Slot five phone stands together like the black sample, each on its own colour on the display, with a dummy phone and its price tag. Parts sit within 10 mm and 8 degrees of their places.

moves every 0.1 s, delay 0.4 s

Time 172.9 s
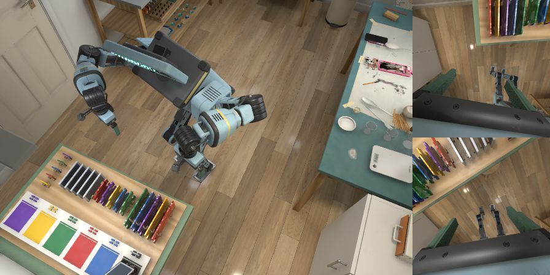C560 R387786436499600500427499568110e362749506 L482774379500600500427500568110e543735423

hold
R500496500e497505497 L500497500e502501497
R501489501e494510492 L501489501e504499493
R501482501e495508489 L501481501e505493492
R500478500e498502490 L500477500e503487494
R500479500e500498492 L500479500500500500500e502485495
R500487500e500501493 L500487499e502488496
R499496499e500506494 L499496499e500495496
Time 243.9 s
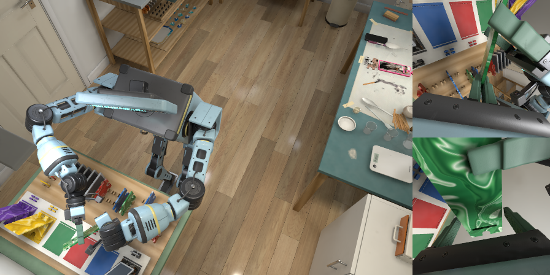C560 R379792312513550414543419459097e329748421 L398791328458581541456442569005e483767348

R500500500500500500460
R500500500500500500490 L500500500500500500525
R500500500500500500490
R500500500500500500490
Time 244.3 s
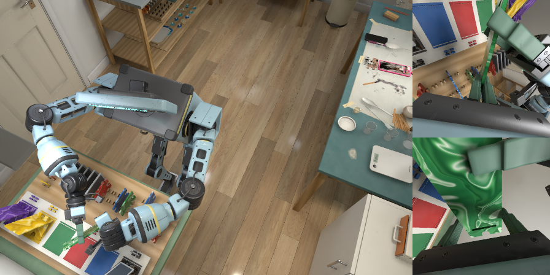C560 R379792312512550414543419460081e329748421 L398791328458581541457442569005e483767348

hold
R498499499 L501499499
R489496492500501499500 L504493496
R480493487502502497500 L507486494500499500494
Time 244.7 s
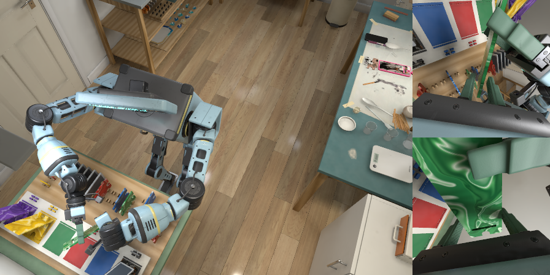C560 R379793312512550414543420459080e329748421 L398791328458581541456442569030e483767348

R483492492506505493500 L511486498498497497500
R491491501508509490500 L515490504496495494500
R497491508510510489500 L514499512495493491500
R499492510511510488500 L511508518495492490500e522489502
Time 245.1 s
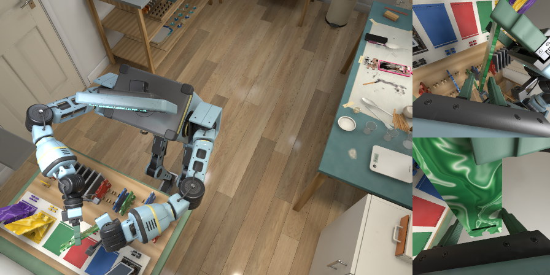C560 R375792310512550414542419459080e329748421 L399789327458581541456442569029e482766348

R499493510510510487500 L508512521495491490500
R499494510510510488500 L508512521495491491500
R499493509511510488500e503495501 L509512521495492491500
R500493509511510488500 L510513521495492490500
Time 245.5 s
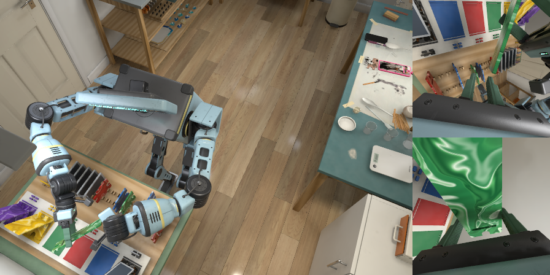C560 R372788310510559420524421444080e330746421 L405787330463587532445451568024e488762349

R501492510510510488500 L509512521494492490500
R500493510510511488500 L509512521494491490500
R499493510510511488500 L509511521495491490500
R500493510511510488500 L509511521495492490500
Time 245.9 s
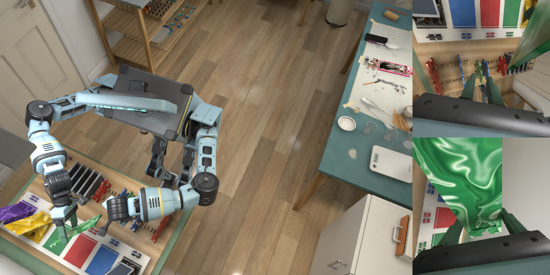C560 R371785314510570429499429430080e331744422 L409793339473594521430466563024e496758349

R501492510511510488500 L509512522495492490500e495487505
R501492510510510488500 L507514522495492490500e492487505
R501492510510510488500 L499520523495493492500e485493503
R500492510510510488500 L490526524496495494500e478499501
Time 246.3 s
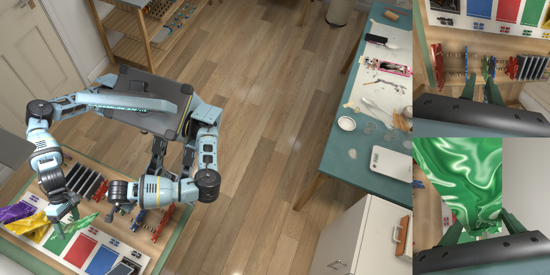C560 R371782319513578439475443422080e331743422 L413798349485598509418483555024e498754351

R500493509510510488500 L483529521498498496500e473503500
R501491509510510488500 L480529517
R502493509510509488500 L483529512499500500500
R501494508509508490500 L489528507
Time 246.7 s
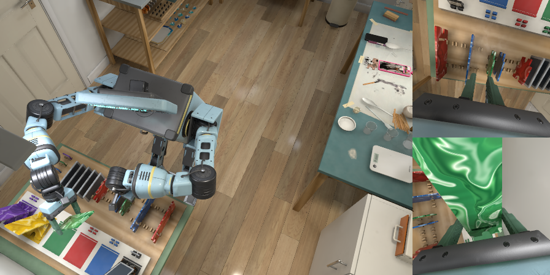C560 R371778323519584449454462420080e332742422 L414806358497600500411498546024e494749353

R501495506506506493500e502497501 L494521503
R501496503503503496500 L498513501
L500506501
hold
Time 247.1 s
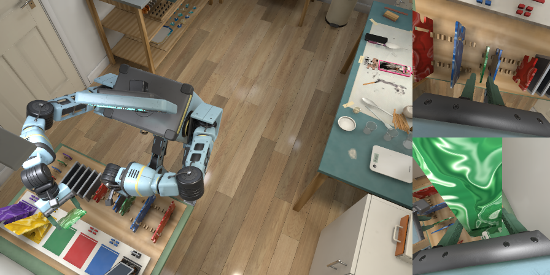C560 R372775327528587459437484424080e333743421 L407818365500600498411501545024e483752352

R500500500500500500500
hold
hold
R500500501502502497500 L501510500e498501500
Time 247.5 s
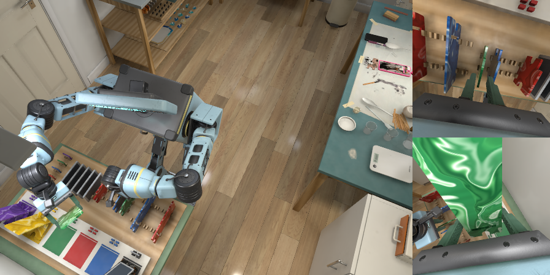C560 R372774328531587461434490426080e333742422 L406824366500600498411501545024e481756352

R501500501505505494500 L501521501501500499500
R501500501507507492500 L500526501
R501500500508508491500 L501526500
R501500501509509490500 L501520501
R502499501509509489500 L501512501500500500476
R502499501509509489500
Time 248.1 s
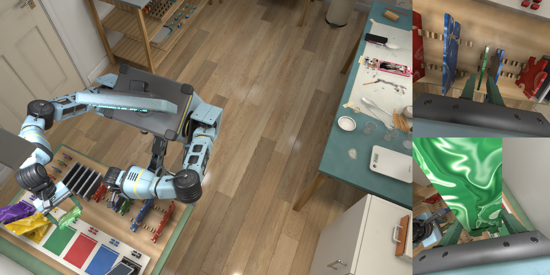C560 R372774329533587463431496428080e333742421 L406828366500600498411501545024e480757351

R502500501509508490500 L500499500
R502500500508508491500 L500486500
R502500500506507492500 L500472500
R501499501504504494500 L500459500e505478506
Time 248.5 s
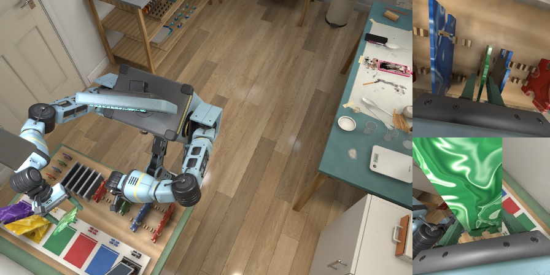C560 R373774329542586470423516439080e334745419 L406837366501600499411501545020e479762350

R500499501502502497500e499506498 L500452500e505473507
R500499500501501499500 L498456496496504501500
L496468492492509503500
L494481489489511504500
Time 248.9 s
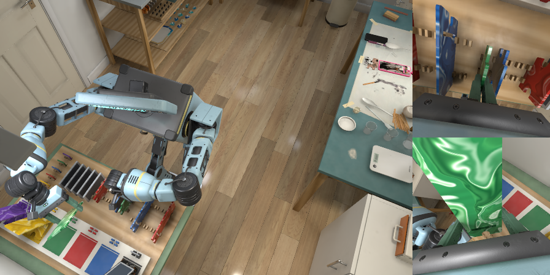C560 R373774329550583475420534451080e334747417 L406831366500600499411501545005e480759351

L494492488488512504500
L493497488487513504500
L493498488487513504500
L493497488488513504500
